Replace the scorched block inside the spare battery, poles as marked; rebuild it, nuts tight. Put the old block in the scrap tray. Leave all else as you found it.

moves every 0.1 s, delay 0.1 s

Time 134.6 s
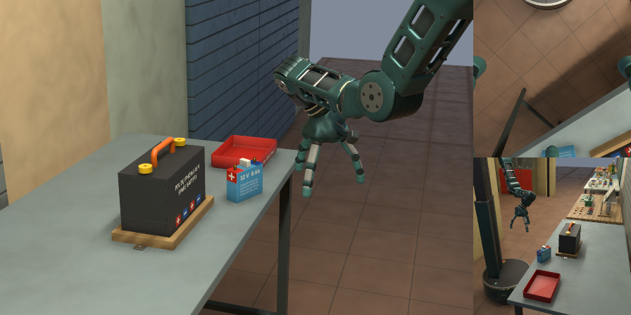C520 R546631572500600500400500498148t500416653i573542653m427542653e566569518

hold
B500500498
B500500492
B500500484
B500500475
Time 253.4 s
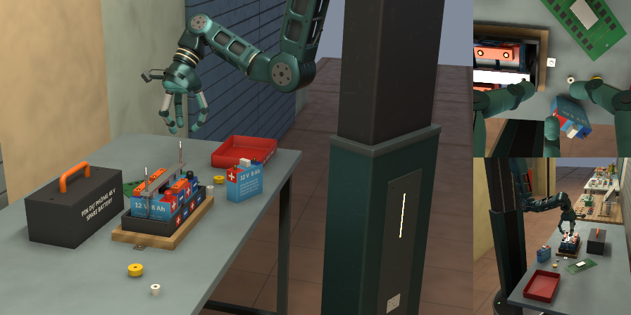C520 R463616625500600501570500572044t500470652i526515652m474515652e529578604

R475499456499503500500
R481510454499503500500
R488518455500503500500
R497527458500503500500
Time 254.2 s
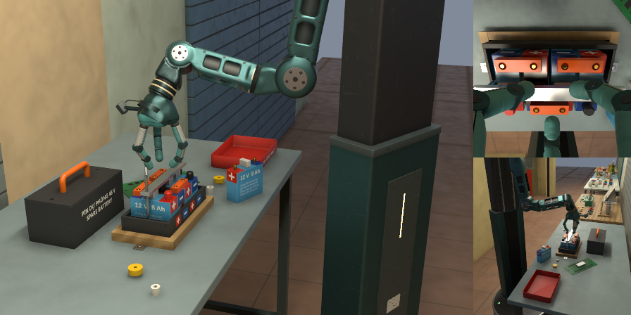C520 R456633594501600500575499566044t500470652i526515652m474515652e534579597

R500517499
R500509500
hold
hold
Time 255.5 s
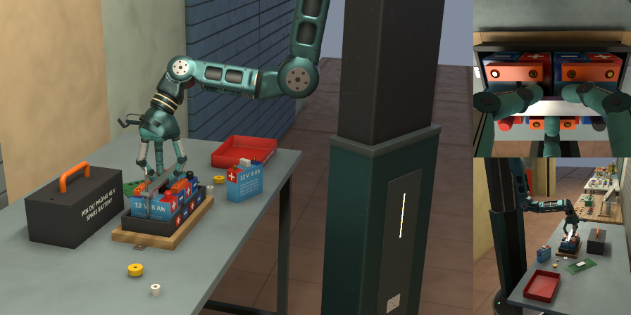C520 R456637594500600500575500566028t500479652i518510651m478512653e534579597

Rt500505498i495497498m510494496
hold
hold
hold
R500498501
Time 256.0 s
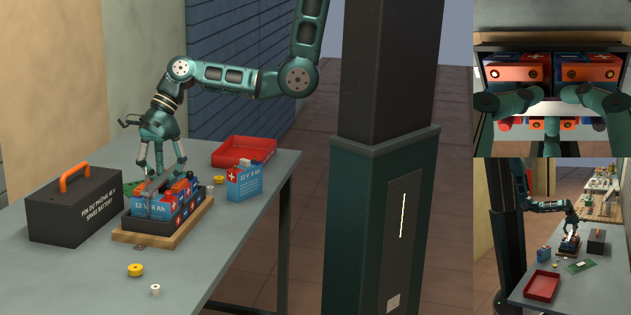C520 R456637594500600500575500566026t500481651i517510651m479512653e534579597

R500495500
R499493500
R499489500
R500485500
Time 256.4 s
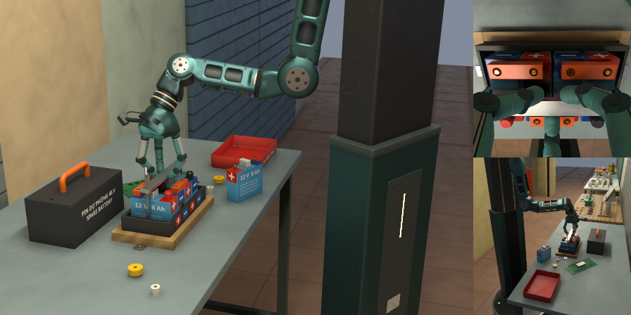C520 R455635594500600500575500566025t500481651i516509651m478512653e534579597

R500480500
R500476500
R500475500t500505498i494497497m512493494
R500476500t500506498i493496497m514492494
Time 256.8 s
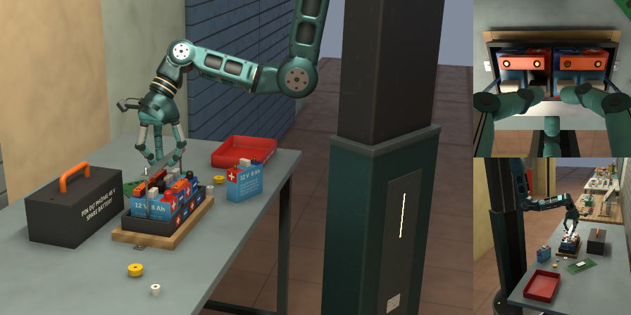C520 R456625594500600500575500566025t500481651i516509651m478512653e533579597

R500479500
R500483500i493496497
R500490500
hold
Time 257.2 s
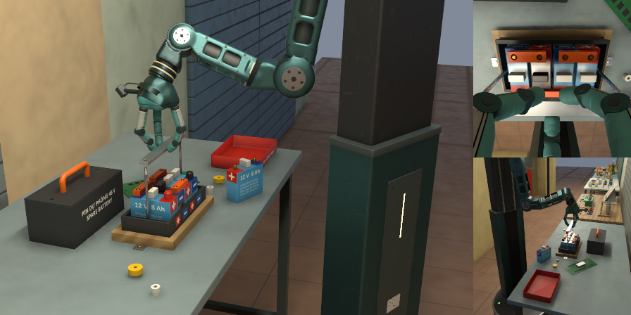C520 R455618594500600500575500566024t500482651i515509650m478512653e532579597

hold
hold
R502494500
R504490498
R512494494500499499500
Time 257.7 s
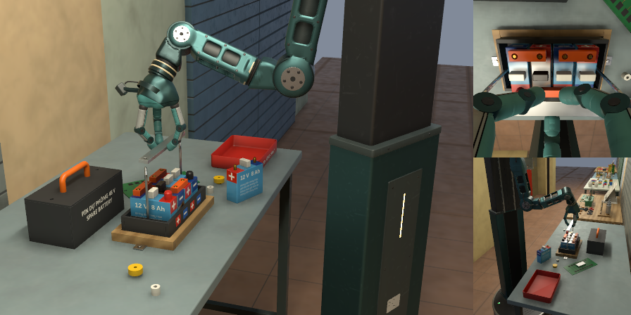C520 R456617594500600500575500566024t500482651i515509650m478513653e532579597

R520504490500498498500
R529515485499497498500
R533524480499497498500
R533531476499496498500
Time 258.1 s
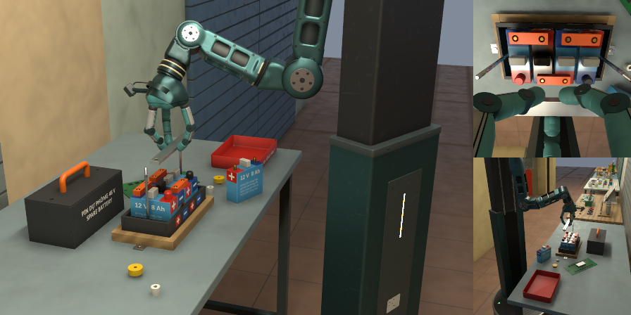C520 R465620589502600499573499569024t500482651i515509650m478513653e542579596

R529535474499496498500
R523537472499496498500
R518538470499496498500
R512539469499496498500
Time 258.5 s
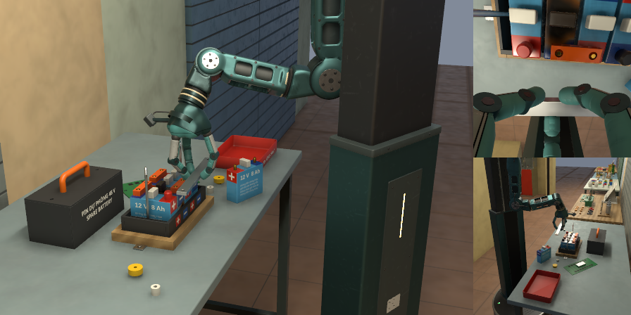C520 R477635578505600499568497573024t500482651i515509650m478513653e552579596

R509540468499496498500
R507541469499496498500
R506540473498497498500
R503535482498498499500
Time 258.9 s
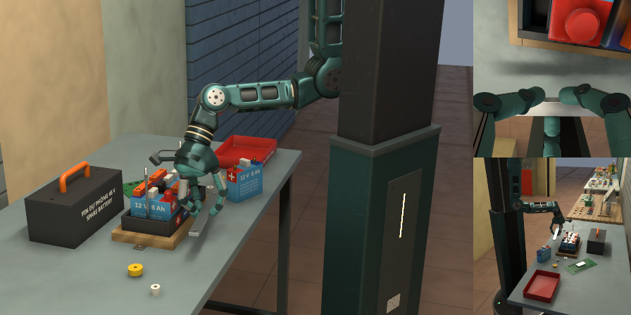C520 R481652565509600499564495577024t500482651i515509650m478513653e548579597

R501527491499499499500
R500519497
R500512499
R500505500
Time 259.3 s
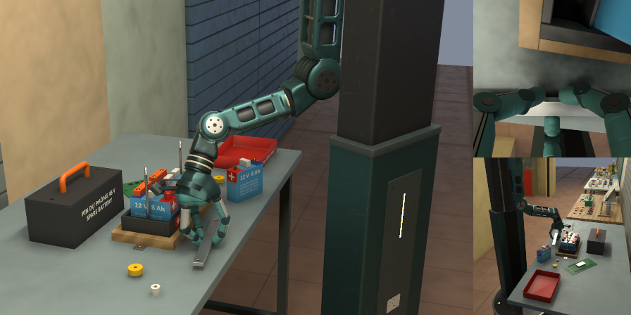C520 R482663561511599498563495578024t500482651i515509650m478513653e544579596

hold
hold
R500500500500499500500t500502499i497498499m507496497
Rt500501500i499500500m501500500
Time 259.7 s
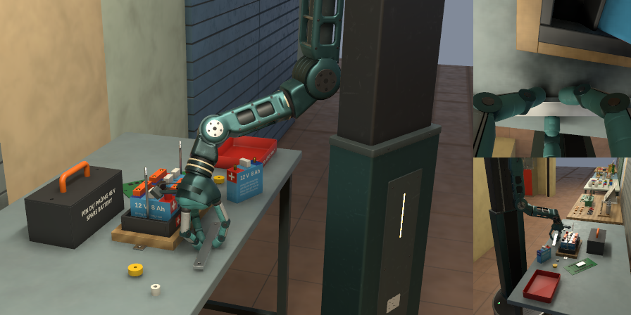C520 R482664561510599498562496578024t500483651i515509650m478513653e544579596

R500499500t500499500i501500500m499500500
Rt500498500i502501500m499501500
Rt500497500i502501500m499501499
R499498500t500497500i503502500m499501499
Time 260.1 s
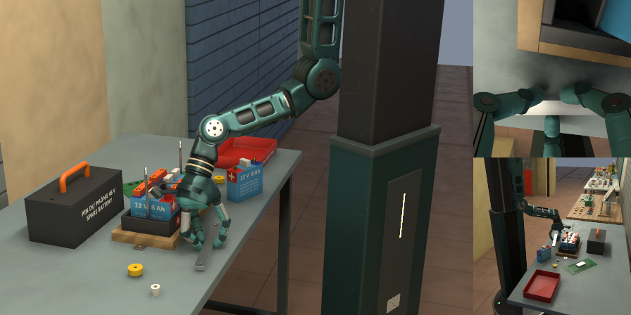C520 R482664561510599498562495578027t500481651i516509651m476514653e544579596

R499491500t500490501i509505501m494503500
R500482501t500484501i514508501m490506499
R500468505500502501500t500480501i517510501m487508499
R499457510501503502500t500481501i517510501m486508500
